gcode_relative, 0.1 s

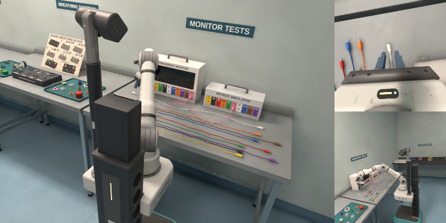R 650 384 887, 3 42 -91, 100 -9 -1, 25. Base. Camera -748 -417 1557, 82 32 -47, 40 -91 7

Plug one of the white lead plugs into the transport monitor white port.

G91 G1 X-0.6 Y5.1 Z-7.0 A-0.4 B0.0 C1.6 S24.7
